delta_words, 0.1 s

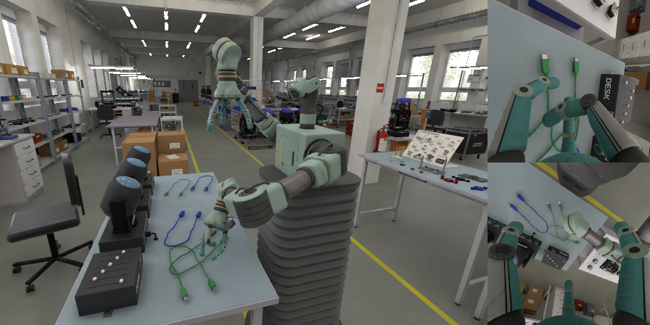R -56 129 896, 0 100 0, 28 0 -96, 142, tips 0 -82 147, 71 41 147, -71 41 147. L -123 552 732, -31 76 -57, -36 -65 -67, 36, tips 0 -28 102, 21 -13 147, -21 -12 147. Base. Camera 1505, 0 29 96, 100 -1 0

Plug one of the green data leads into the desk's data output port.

R right 0 tipaway 0 L right 1 down 10 near 1 ccw 20 open 1t500499500i500500500m500500500 B500500500
